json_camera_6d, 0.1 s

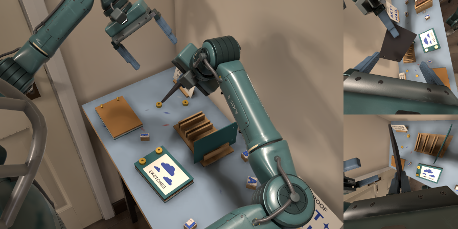R 30 -82 945, -31 17 94, 71 70 10, 5. L -45 -157 974, 60 70 39, -80 48 37, 110. Base. Camera 978, -4 -65 -76
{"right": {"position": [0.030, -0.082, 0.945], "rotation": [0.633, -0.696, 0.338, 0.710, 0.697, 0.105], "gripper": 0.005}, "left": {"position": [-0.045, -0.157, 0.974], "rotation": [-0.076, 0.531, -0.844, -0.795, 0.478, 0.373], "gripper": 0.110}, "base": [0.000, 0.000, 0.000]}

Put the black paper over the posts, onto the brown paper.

{"right": {"position": [0.040, -0.084, 0.916], "rotation": [0.578, -0.705, 0.411, 0.682, 0.694, 0.231], "gripper": 0.000}, "left": {"position": [-0.014, -0.157, 0.946], "rotation": [-0.163, 0.520, -0.838, -0.741, 0.496, 0.453], "gripper": 0.110}, "base": [0.000, 0.000, 0.000]}
